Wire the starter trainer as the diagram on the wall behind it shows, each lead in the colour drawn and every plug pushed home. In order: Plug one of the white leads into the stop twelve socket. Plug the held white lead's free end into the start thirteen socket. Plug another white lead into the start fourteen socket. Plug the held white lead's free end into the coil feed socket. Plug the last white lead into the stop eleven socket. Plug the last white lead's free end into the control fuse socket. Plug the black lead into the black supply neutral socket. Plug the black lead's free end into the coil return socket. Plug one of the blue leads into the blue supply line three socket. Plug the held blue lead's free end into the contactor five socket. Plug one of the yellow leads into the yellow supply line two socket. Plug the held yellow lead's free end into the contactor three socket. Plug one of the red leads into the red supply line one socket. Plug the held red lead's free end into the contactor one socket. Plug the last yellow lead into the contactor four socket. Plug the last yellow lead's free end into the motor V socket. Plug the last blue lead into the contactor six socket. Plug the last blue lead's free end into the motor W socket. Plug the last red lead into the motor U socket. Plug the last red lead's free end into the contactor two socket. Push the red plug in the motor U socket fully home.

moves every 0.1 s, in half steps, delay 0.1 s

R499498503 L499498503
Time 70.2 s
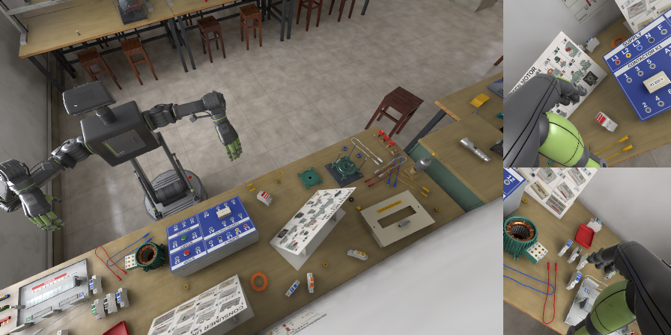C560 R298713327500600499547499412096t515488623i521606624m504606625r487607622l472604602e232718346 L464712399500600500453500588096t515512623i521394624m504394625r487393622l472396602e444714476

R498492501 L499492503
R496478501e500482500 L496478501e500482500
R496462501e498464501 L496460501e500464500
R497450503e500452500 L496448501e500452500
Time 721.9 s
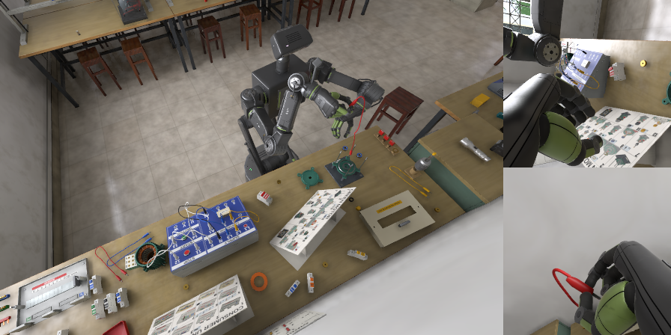C560 R578656394597524495495500400000t518536606i519556607m507545562r490543556l478542551e507713397 L591719413496581441600500493025t515473624i521433625m504433626r487432622l473430609e640721488

B495432490
B495434490
B495436490
B495439491
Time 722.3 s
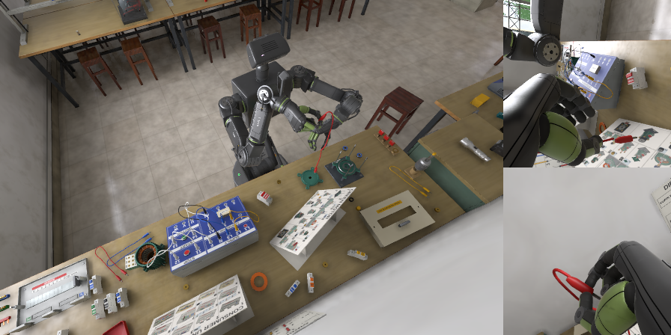C560 R549656379597524492492500400000t518536606i519556607m507545562r490543556l478542551e478713384 L562719397494581442599500490025t515473624i521433625m504433626r487432622l473430609e614721471

B495441491
B496444491
B496448492
B496452493
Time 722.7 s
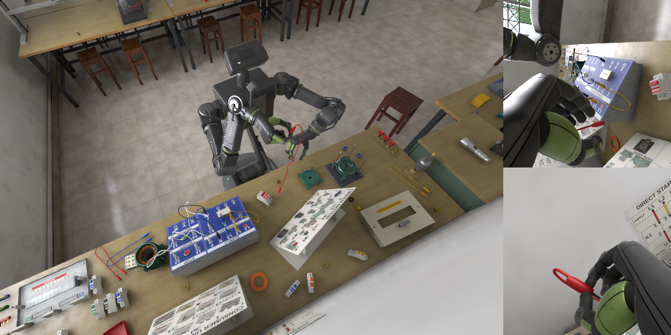C560 R523656367596524489489500401000t518536606i519556607m507545562r490543556l478542551e453713374 L537719385493581442599500487025t515473624i521433625m504433626r487432622l473430609e591721458

B497456494
B497460494
B497465494
B498470495
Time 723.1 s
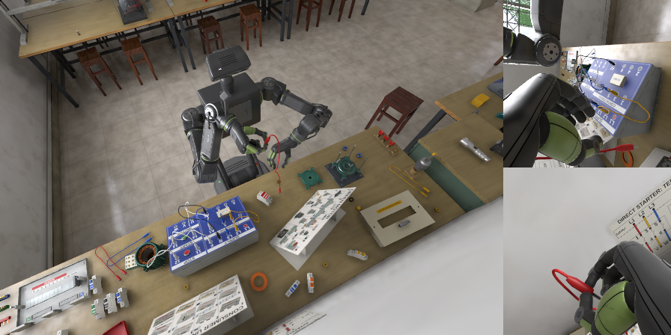C560 R504656358596524488487500401000t518536606i519556607m507545562r490543556l478542551e435713368 L518719376491581442599500485025t515473624i521433625m504433626r487432622l473430609e575721449

B499475496
B499480497
Rt503509497i502490494 B499485498
B499491499
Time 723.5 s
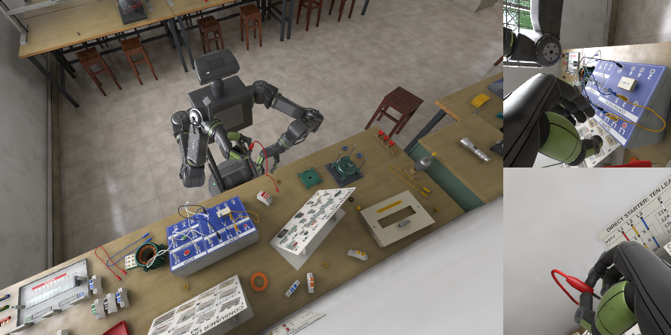C560 R493656353596524486486500401000t518536606i519556607m507545562r490543556l478542551e426713364 L507719371491581442599500484025t515473624i521433625m504433626r487432622l473430609e566721444

B499496500
hold
hold
hold
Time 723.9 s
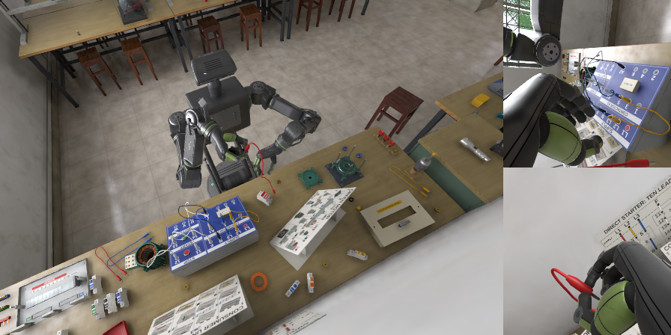C560 R492656353596524486486500401000t519535607i519556607m507545562r490543556l478542551e425713364 L506719371491581442599500484025t515473624i521433625m504433626r487432622l473430609e565721444

hold
hold
Rt501510495
hold
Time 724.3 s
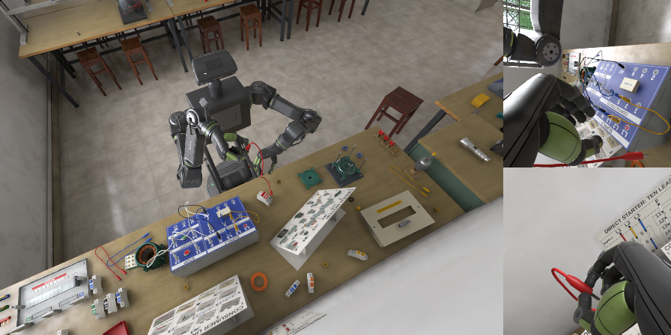C560 R492656353596524486486500401000t519535607i519556607m507545562r490543556l478542551e425713364 L506719371491581442599500484025t515473624i521433625m504433626r487432622l473430609e565721444

hold
hold
hold
hold
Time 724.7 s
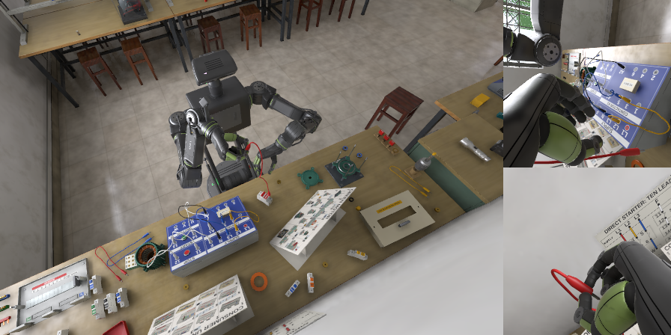C560 R492656353596524486486500401000t518536606i519556607m507545562r490543556l478542551e425713364 L506719371491581442599500484025t515473624i521433625m504433626r487432622l473430609e565721444

hold
hold
hold
hold
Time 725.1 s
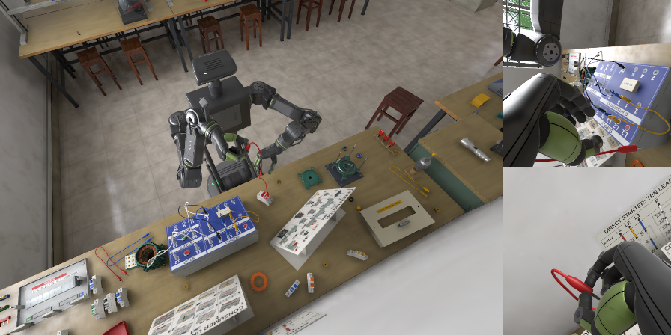C560 R492656353596524486486500401000t518536606i519556607m507545562r490543556l478542551e425713364 L506719371491581442599500484025t515473624i521433625m504433626r487432622l473430609e565721444

hold
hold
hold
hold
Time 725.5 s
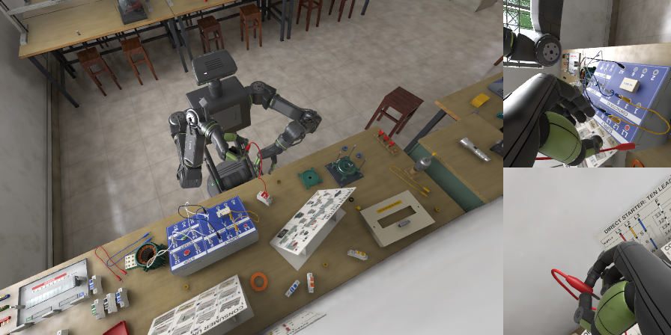C560 R492656353596524486486500401000t518536606i519556607m507545562r490543556l478542551e425713364 L506719371491581442599500484025t515473624i521433625m504433626r487432622l473430609e565721444

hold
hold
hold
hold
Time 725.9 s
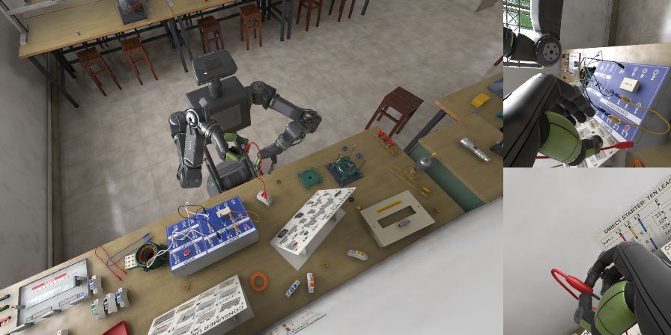C560 R492656353596524486486500401000t518536606i519556607m507545562r490543556l478542551e425713364 L506719371491581442599500484025t515473624i521433625m504433626r487432622l473430609e565721444

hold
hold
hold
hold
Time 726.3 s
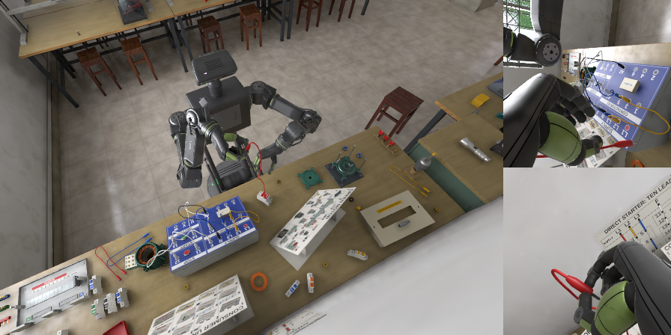C560 R492656353596524486486500401000t518536606i519556607m507545562r490543556l478542551e425713364 L506719371491581442599500484025t515473624i521433625m504433626r487432622l473430609e565721444

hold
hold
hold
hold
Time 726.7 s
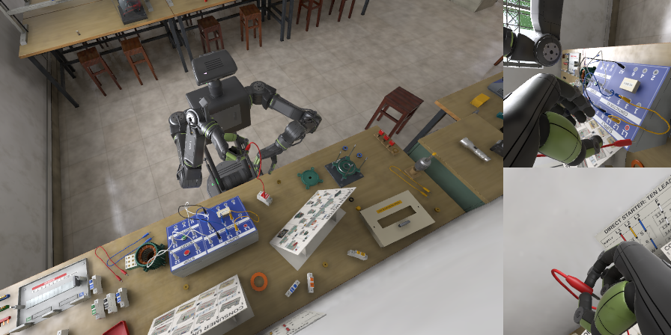C560 R492656353596524486486500401000t518536606i519556607m507545562r490543556l478542551e425713364 L506719371491581442599500484025t515473624i521433625m504433626r487432622l473430609e565721444

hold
L498534484493500498500
L497568465488500496500
L496580456485500495500
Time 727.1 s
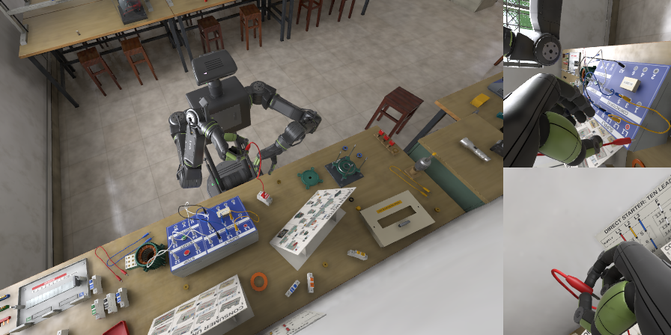C560 R492656353596524486486500401000t518536606i519556607m507545562r490543556l478542551e425713364 L506724369491579440599498484025t515473624i521433625m504433626r487432622l473430609e564726444

L496570456485500495500
L494554462490500495500
L495536464493500498500
L493522464
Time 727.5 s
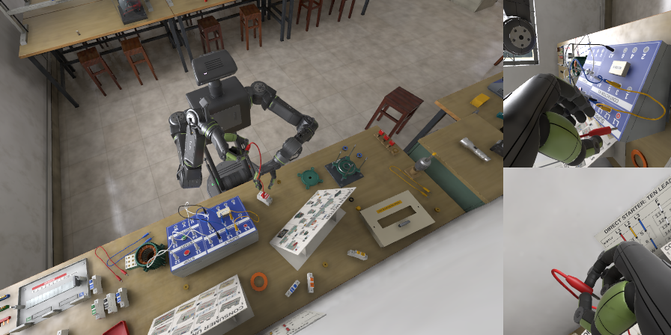C560 R492656353596524486486500401000t518536606i519556607m507545562r490543556l478542551e425713364 L506737359494574433599494484025t515473624i521433625m504433626r487432622l473430609e562733442

L494516466
L497506480
hold
L499496503
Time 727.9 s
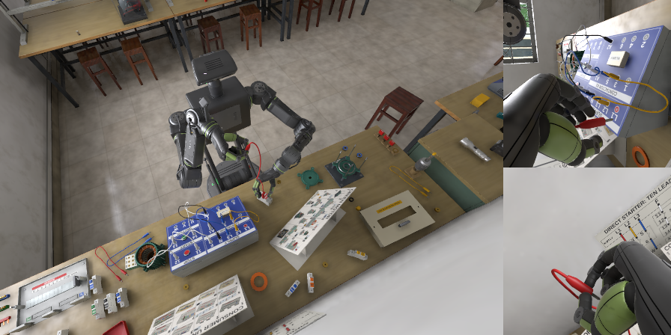C560 R492656353596524486486500401000t518536606i519556607m507545562r490543556l478542551e425713364 L505741353494574433599494484025t515473624i521433625m504433626r487432622l473430609e559734440

hold
hold
Rt502511495i501491495
hold
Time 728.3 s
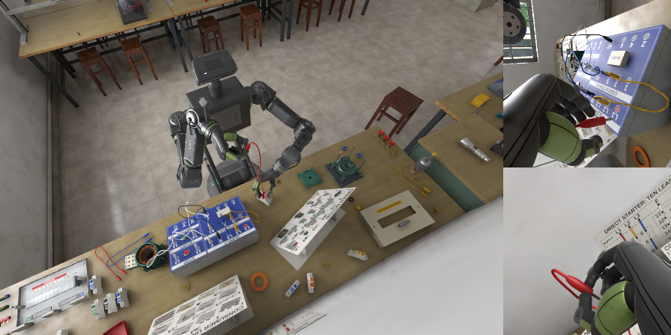C560 R492656353596524486486500401000t518536606i519556607m507545562r490543556l478542551e425713364 L505741353494573432599494484025t515473624i521433625m504433626r487432622l473430609e559734440

hold
hold
hold
hold
